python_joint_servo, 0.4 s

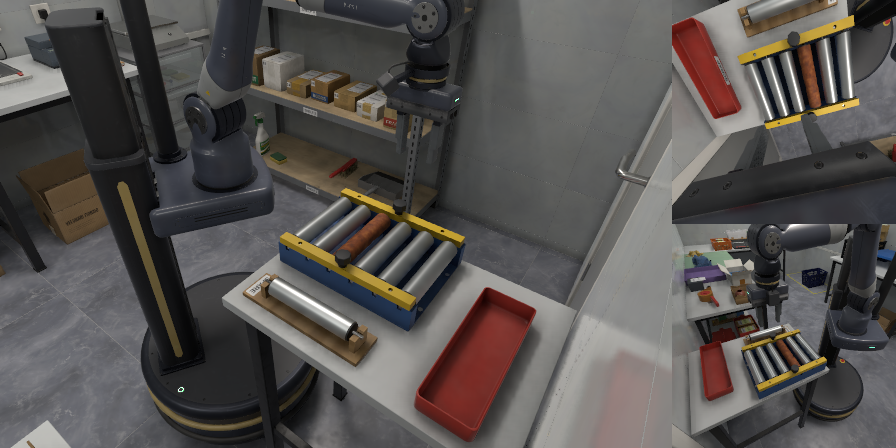R joints 55 32 62 0 85 94, 349 -409 1065, 0 -1 -100, -52 85 -1, 50. Torso joints 460. Base. Camera -48 -989 1430, 31 73 -61, 93 -38 1
arm.servo_j([0.955, 0.550, 1.090, -0.003, 1.491, 1.640])
arm.gripper.move(0.050)
torso.move(0.460)
base.move(0.000, 0.000, 0.000)

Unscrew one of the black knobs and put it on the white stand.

arm.servo_j([0.938, 0.536, 1.107, -0.004, 1.490, 1.717])
